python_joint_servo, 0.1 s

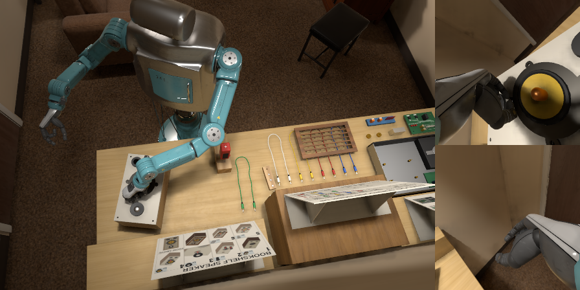R joints -2 41 17 119 39 -58 72, 498 -391 1037, 54 54 -64, 70 -71 0, 20, tips 15 22 124, 16 71 125, 6 43 74. L joints 74 7 -70 58 52 -62 -6, 624 17 976, 13 23 -96, -63 77 10, 1, tips 18 -33 107, 19 -54 108, 6 -44 68. Torso joints 370. Base. Camera 805 370 2238, -38 -7 -92, -28 96 4
right.servo_j([-0.027, 0.714, 0.296, 2.082, 0.674, -1.007, 1.249])
right.gripper.move(0.020)
right.move_thumb(0.015, 0.022, 0.124)
right.move_index(0.016, 0.071, 0.125)
right.move_middle(0.006, 0.043, 0.074)
left.servo_j([1.296, 0.116, -1.213, 1.021, 0.915, -1.076, -0.107])
left.gripper.move(0.001)
left.move_thumb(0.018, -0.033, 0.107)
left.move_index(0.019, -0.054, 0.108)
left.move_middle(0.006, -0.044, 0.068)
torso.move(0.370)
base.move(0.000, 0.000, 0.000)

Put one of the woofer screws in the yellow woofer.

left.gripper.move(0.007)
left.move_thumb(0.018, -0.029, 0.107)
left.move_index(0.018, -0.060, 0.108)
left.move_middle(0.006, -0.044, 0.069)
